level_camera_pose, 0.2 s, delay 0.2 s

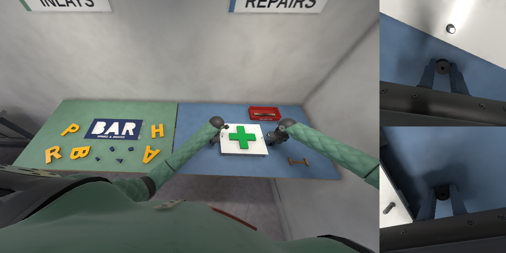R 539 844 453, 0 100 0, 100 0 -5, 26. L 148 844 469, 0 100 0, 15 0 -99, 26. Base. Camera 859, 0 82 58, 100 1 0
R635711363500600500600500495026 L537711367500600500515500401026 B500500500

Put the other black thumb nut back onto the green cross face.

R635698363500600501599500487017 L537698367500600500525500403017
